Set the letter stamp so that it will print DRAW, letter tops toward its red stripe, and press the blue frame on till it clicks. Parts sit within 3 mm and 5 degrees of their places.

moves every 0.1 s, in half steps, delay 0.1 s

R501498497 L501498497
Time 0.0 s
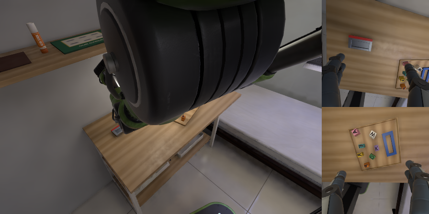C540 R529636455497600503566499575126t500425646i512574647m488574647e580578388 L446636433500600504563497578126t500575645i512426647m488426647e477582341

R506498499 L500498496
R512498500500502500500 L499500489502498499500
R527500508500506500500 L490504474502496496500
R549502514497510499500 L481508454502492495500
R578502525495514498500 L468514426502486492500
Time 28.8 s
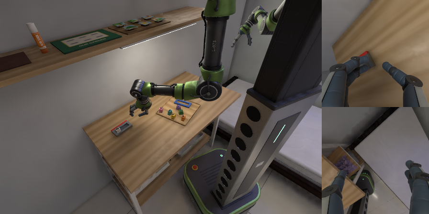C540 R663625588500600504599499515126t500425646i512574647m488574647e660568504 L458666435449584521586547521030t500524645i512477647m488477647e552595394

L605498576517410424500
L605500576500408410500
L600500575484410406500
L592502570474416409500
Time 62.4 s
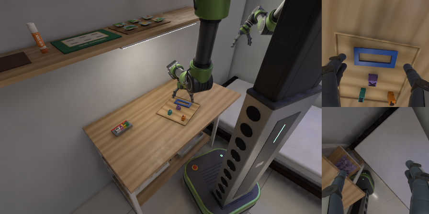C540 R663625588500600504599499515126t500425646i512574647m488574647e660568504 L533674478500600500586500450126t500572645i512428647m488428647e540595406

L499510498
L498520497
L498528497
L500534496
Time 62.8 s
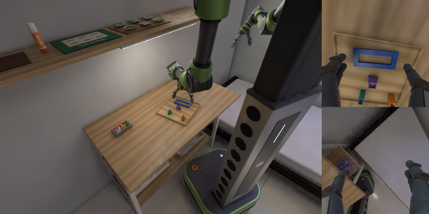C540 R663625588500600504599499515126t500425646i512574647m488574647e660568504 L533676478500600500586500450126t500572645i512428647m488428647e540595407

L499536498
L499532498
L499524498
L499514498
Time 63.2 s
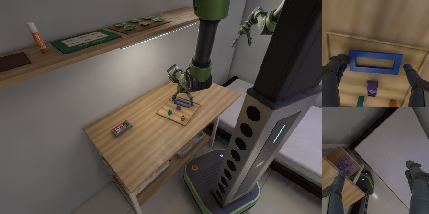C540 R663625588500600504599499515126t500425646i512574647m488574647e660568504 L533681478500600500586500450126t500572645i512428647m488428647e539595408

hold
hold
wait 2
Lt500494500i500505500m500505500
hold
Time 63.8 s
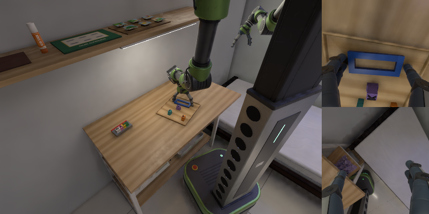C540 R663625588500600504599499515126t500425646i512574647m488574647e660568504 L533682478500600500586500450126t500572645i512429647m488428647e539595409

Li500505500
Lt500495500i500505500m500504500
L501494497t500499500i500501500m500505500
L501484497t500498500m500501500
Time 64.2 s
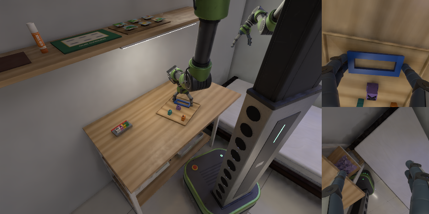C540 R663625588500600504599499515126t500425646i512574647m488574647e660568504 L533682478500600500586500450117t500567645i512433646m488433647e539595409

L499470498t500493502i500505501m500504501
L499456498t500486503i500510502m500507502
L493444495501502502500t500483503i500513503m500512503
L484440488502508503500
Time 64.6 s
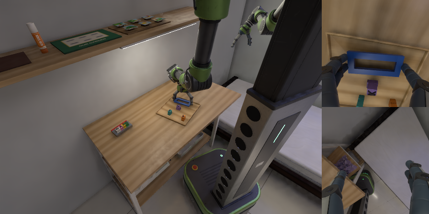C540 R663625588500600504599499515126t500425646i512574647m488574647e660568504 L533679478500600500586500450115t500565645i512434646m488433646e539595408

L463444475510518510500i500514503m500513503
L435454458518530520500
L402466436522548531500
L369474418518568540500
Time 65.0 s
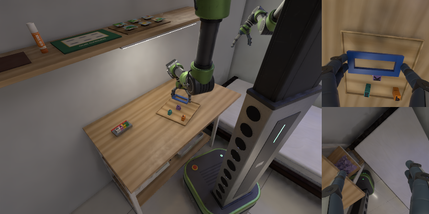C540 R663625589500600504599499515126t500425646i512574647m488574647e660568504 L528670475496600505582506443114t500565645i512434647m488434647e541596401

L340480400511584549500
L318482389505594554500
L303486379497600555500
L296490374485602547500
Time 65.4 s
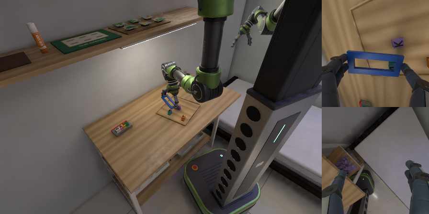C540 R663625588500600504599499515126t500425646i512574647m488574647e660568504 L504667462479595521549529418114t500565645i512434647m488434647e546595389

L291496374470604533500
L289502374456604516500
L292508376447604500500
L299514379444600486500
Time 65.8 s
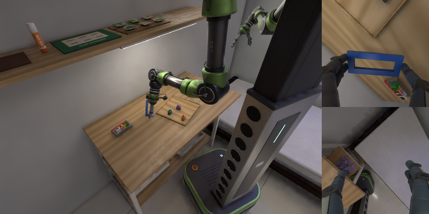C540 R663625588500600504599499515126t500425646i512574647m488574647e660568504 L472666444474593526492525404114t500565645i512434647m488434647e551595389

L316516390446590478500
L341516406455578477500
L375518426467560482500
L413520448479544487500
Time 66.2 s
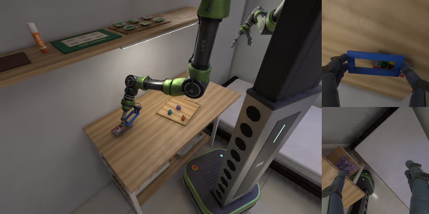C540 R662625589500600504599499515126t500425646i512574647m488574647e660568504 L444669427493599508446504416114t500565645i512434647m488434647e533595401

L446520466489526493500
L472518483494514497500
L489512493
L496506498
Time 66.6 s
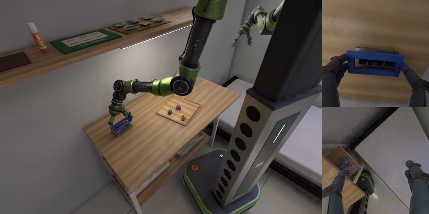C540 R662625588500600504599499515126t500425646i512574647m488574647e660568504 L433672420501600500431501427114t500565645i512434647m488434647e523593404

hold
L501502497501500502500
L501500497
hold
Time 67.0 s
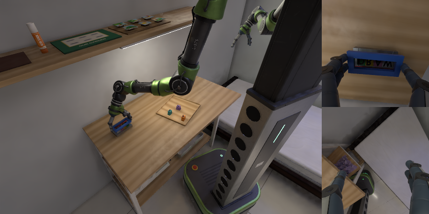C540 R662625588500600504599499515126t500425646i512574647m488574647e660568504 L432673420500600499431500428114t500565645i512434647m488434647e522593404

hold
L499500498
L499502498500498500500
L499506498
L499508498503498501500
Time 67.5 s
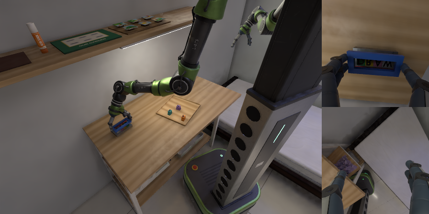C540 R662625588500600504599499515126t500425646i512574647m488574647e660568504 L432673420500600500431500428114t500565645i512434647m488434647e522593405

L499512498
L499512498
L499514498500500500500
L501514497
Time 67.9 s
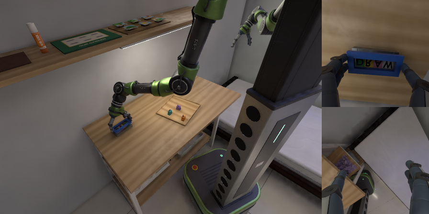C540 R662625588500600504599499515126t500425646i512574647m488574647e660568504 L432675420500600501431500427114t500565645i512434647m488434647e522593405

L501514497
L499514498
L499514498
L499512498
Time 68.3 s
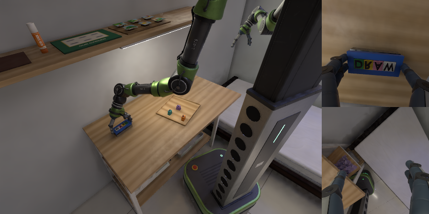C540 R662625588500600504599499515126t500425646i512574647m488574647e660568504 L432677420500600500431500427114t500565645i512434647m488434647e521593405

L501512497
L501512497
L501510497
L499510498
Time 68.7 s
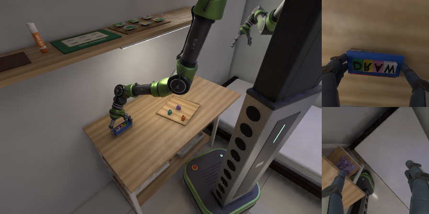C540 R663625588500600504599499515126t500425646i512574647m488574647e660568504 L432679420500600500431500427114t500564645i512434647m488434647e520593405

hold
L499508498
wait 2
Lt500493502i500507502m500507502
L499506498t500499500i500500501m500500501
L499504498t500502500i500499500m500499500
Lt500503500i500498500m500498500
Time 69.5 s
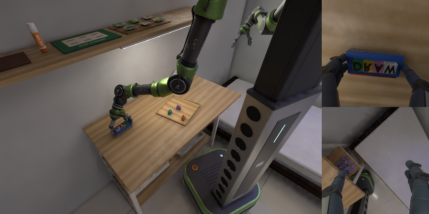C540 R663625588500600504599499515126t500425646i512574647m488574647e660568504 L432679420500600500431500427115t500565645i512433646m488433647e520593405

L501500497t500504500i500497500m500497500
L501496497t500509500i500494500m500494500
L502488496
L503476498t500505500i500498500m500498500
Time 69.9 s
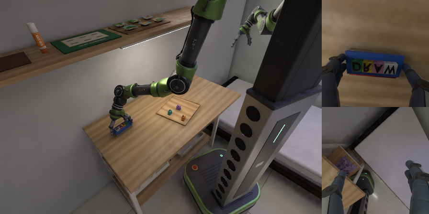C540 R662625588500600504599499515126t500425646i512574647m488574647e660568504 L432679420500600500431500427125t500570645i512428646m488428646e520593405

L512458498501500506500
L525442495502500512500
L544428489505500525500
L563418485507500533500
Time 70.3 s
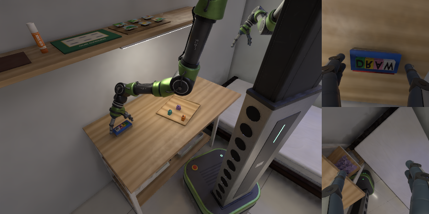C540 R662625588500600504599499515126t500425646i512574647m488574647e660568504 L433674420497600501431499427126t500575645i512426646m488426647e524594404

L575416483508500539500
L577420482509500541500
L566434483508500535500
L550450488507500528500
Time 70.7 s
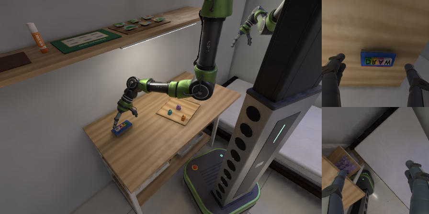C540 R663625588500600504599499515126t500425646i512574647m488574647e660568504 L443662418478598504433488427126t500575645i512426646m488426647e546596396

L530470492
hold
hold
hold
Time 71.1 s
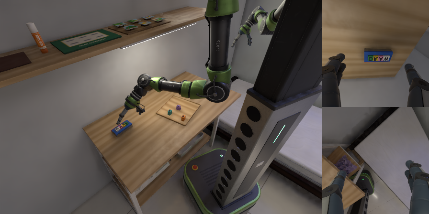C540 R663625588500600504599499515126t500425646i512574647m488574647e660568505 L449655417467594507434482427126t500575645i512426646m488426647e557594391

hold
hold
hold
hold
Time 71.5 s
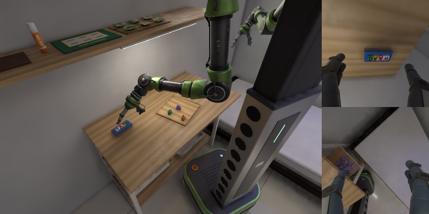C540 R662625588500600504599499515126t500425646i512574647m488574647e660568504 L449655417466594507434482427126t500575645i512426646m488426647e557594390

hold
hold
hold
hold
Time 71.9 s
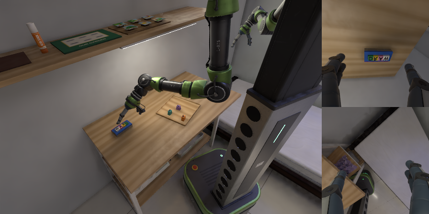C540 R663625588500600504599499515126t500425646i512574647m488574647e660568504 L449655417466594507434482427126t500575645i512426646m488426647e557594390

done
